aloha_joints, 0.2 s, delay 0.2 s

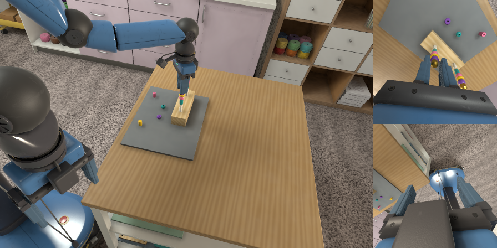R joints -35 38 77 0 -115 35, 533 106 344, 0 0 -100, 0 -100 0, 94. L joints 56 30 60 0 -90 2, 377 656 174, 0 0 -100, -84 54 0, 22. Torso joints 845. Base. Camera 809 43 771, -37 58 -73, 80 60 7
[0.976, 0.522, 1.053, -0.002, -1.574, 0.026, 0.24, -0.617, 0.662, 1.349, 0.000, -2.010, 0.617, 1.00, 0.845, 0.000, 0.000, 0.000]

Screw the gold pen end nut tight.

[0.976, 0.525, 1.051, -0.003, -1.577, 0.860, 0.24, -0.617, 0.663, 1.349, 0.000, -2.010, 0.617, 1.00, 0.845, 0.000, 0.000, 0.000]
